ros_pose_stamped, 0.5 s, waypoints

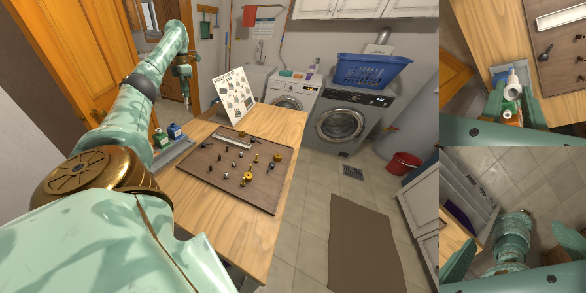R 432 -115 260, 0 0 -100, 0 -100 0, 110. L 383 707 259, 0 0 -100, -8 -100 0, 25. Base. Head 55 39. Camera 128 70 492, 45 63 -63, 82 -57 0
right_pose: {position: {x: 0.4322, y: -0.1148, z: 0.2604}, orientation: {x: 1.000, y: 0.000, z: 0.000, w: 0.000}}
right_gripper: {position: 0.1100}
left_pose: {position: {x: 0.3832, y: 0.7072, z: 0.2587}, orientation: {x: -0.999, y: 0.039, z: 0.002, w: 0.002}}
left_gripper: {position: 0.0249}
base: {forward: 0.0000, left: 0.0000, turn_left: 0.000}
head: {pan: 0.959, tilt: 0.683}

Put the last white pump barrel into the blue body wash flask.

right_pose: {position: {x: 0.4323, y: -0.1147, z: 0.2599}, orientation: {x: 1.000, y: 0.000, z: 0.001, w: 0.001}}
left_pose: {position: {x: 0.3061, y: 0.7302, z: 0.2326}, orientation: {x: -0.999, y: 0.037, z: 0.000, w: 0.004}}
left_gripper: {position: 0.0222}
base: {forward: 0.0000, left: 0.0001, turn_left: 0.001}
